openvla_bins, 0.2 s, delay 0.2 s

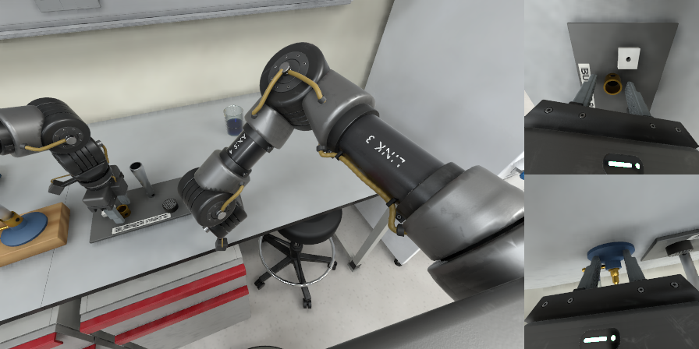R -131 78 676, -25 -1 97, -93 26 -24, 40. L -385 97 650, 0 68 74, -13 -73 67, 51. Camera 575, 0 -68 -73

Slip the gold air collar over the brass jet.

128 128 128 128 128 128 94 128 128 128 128 128 128 24
